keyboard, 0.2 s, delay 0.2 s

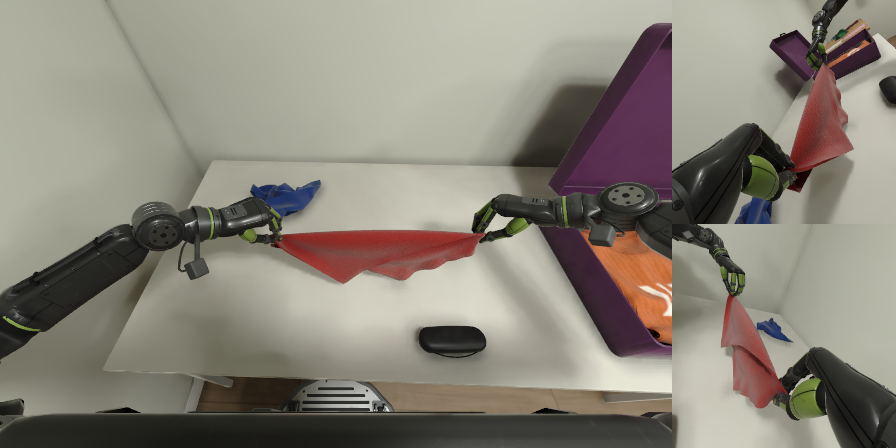R 322 462 329, -36 93 -4, -71 -25 66, 0, tips 15 38 125, 21 50 126, 7 50 126, -13 47 122, -28 49 109. L -135 465 329, 32 92 20, -77 38 -51, 0, tips 16 -36 124, 21 -48 125, 3 -48 126, -12 -47 122, -28 -49 109. Base. Head 0 52. Camera 676, 0 79 62, 100 0 0

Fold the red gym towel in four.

R> d4 f27 w1 e1 L> d5 f28 k1 q1 j1
